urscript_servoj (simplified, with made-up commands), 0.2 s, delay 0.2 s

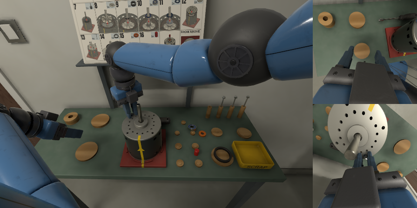R joints -46 54 29 0 -83 -168, 518 233 940, 0 0 -100, -55 83 0, 18. L joints 48 4 103 33 -93 -65, 452 444 933, 53 -22 -82, -39 -92 0, 66. Torso joints 754. Base. Camera 105 140 1314, 77 -1 -64, -5 -100 -5
right: servoj([-0.7975, 0.9509, 0.5018, 0.0008, -1.4525, -2.9299])
right: rq_move(207)
left: servoj([0.8299, 0.0708, 1.7949, 0.5701, -1.6245, -1.1263])
left: rq_move(76)
set_torso([0.754])
set_base([0.000, 0.000, 0.0000])

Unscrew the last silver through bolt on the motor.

right: servoj([-0.7986, 0.9542, 0.4963, 0.0010, -1.4500, -2.1871])
set_base([0.000, 0.000, 0.0002])
